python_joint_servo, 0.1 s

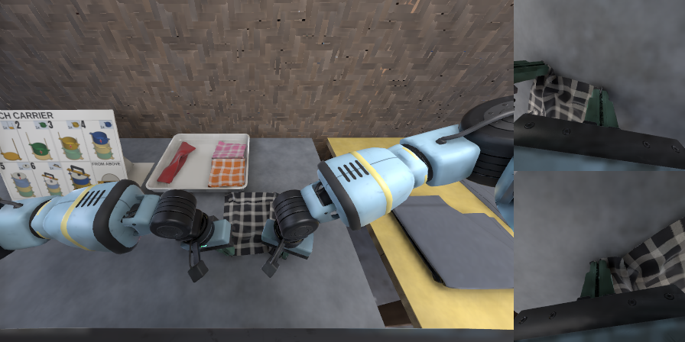R joints 126 20 -121 121 83 -61 120, 363 -70 813, 0 0 -100, 33 95 0, 2. L joints 98 43 -92 128 71 -65 86, 364 76 829, 1 -38 -93, 0 93 -38, 2. Torso joints 403. Base. Head 0 46. Camera 195 0 1310, 70 0 -72, 0 -100 0
right.servo_j([2.201, 0.342, -2.115, 2.114, 1.440, -1.073, 2.096])
right.gripper.move(0.002)
left.servo_j([1.709, 0.752, -1.604, 2.239, 1.238, -1.134, 1.501])
left.gripper.move(0.002)
torso.move(0.403)
base.move(0.000, 0.000, 0.000)
head.move(0.001, 0.798)

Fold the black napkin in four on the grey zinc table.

right.servo_j([2.197, 0.342, -2.119, 2.113, 1.435, -1.070, 2.097])
right.gripper.move(0.006)
left.servo_j([1.708, 0.752, -1.605, 2.238, 1.239, -1.134, 1.500])
left.gripper.move(0.005)
